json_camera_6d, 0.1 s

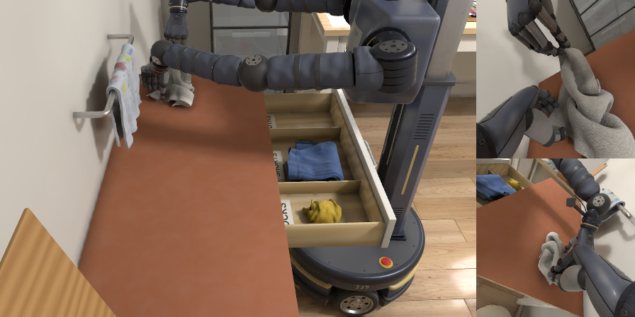R -188 -357 1558, 0 78 63, -5 63 -78, 0, tips 13 46 123, 22 47 125, 1 53 128, -13 47 122, -27 49 109. L -260 -223 1507, -10 76 64, 38 62 -69, 41, tips 15 -19 124, 21 -75 125, 4 -74 125, -12 -76 122, -28 -78 109. Base. Camera 1550, 0 -77 -63
{"right": {"position": [-0.188, -0.357, 1.558], "rotation": [0.999, 0.032, -0.038, -0.050, 0.629, -0.776], "gripper": 0.000, "thumb": [0.013, 0.046, 0.123], "index": [0.022, 0.047, 0.125], "middle": [0.001, 0.053, 0.128], "ring": [-0.013, 0.047, 0.122], "little": [-0.027, 0.049, 0.109]}, "left": {"position": [-0.260, -0.223, 1.507], "rotation": [0.921, -0.172, 0.350, 0.377, 0.621, -0.687], "gripper": 0.041, "thumb": [0.015, -0.019, 0.124], "index": [0.021, -0.075, 0.125], "middle": [0.004, -0.074, 0.125], "ring": [-0.012, -0.076, 0.122], "little": [-0.028, -0.078, 0.109]}, "base": [0.000, 0.000, 0.000]}

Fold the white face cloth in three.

{"right": {"position": [-0.188, -0.357, 1.558], "rotation": [0.999, 0.032, -0.039, -0.050, 0.629, -0.776], "gripper": 0.000, "thumb": [0.021, 0.083, 0.100], "index": [0.018, 0.026, 0.113], "middle": [0.006, 0.036, 0.118], "ring": [-0.013, 0.048, 0.122], "little": [-0.027, 0.049, 0.109]}, "left": {"position": [-0.260, -0.219, 1.510], "rotation": [0.921, -0.172, 0.350, 0.378, 0.620, -0.687], "gripper": 0.041, "thumb": [0.015, -0.018, 0.124], "index": [0.021, -0.076, 0.125], "middle": [0.004, -0.074, 0.125], "ring": [-0.013, -0.076, 0.122], "little": [-0.028, -0.078, 0.109]}, "base": [0.000, 0.000, 0.000]}
